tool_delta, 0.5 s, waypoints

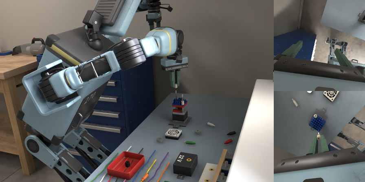R 137 427 1284, -1 100 -1, -93 -1 -36, 11. L 83 257 1658, 0 100 0, -33 0 -94, 110. Base. Camera 599, -3 33 94, 100 9 0

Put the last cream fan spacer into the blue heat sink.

R500500509500500503497 L500501500 B500500500
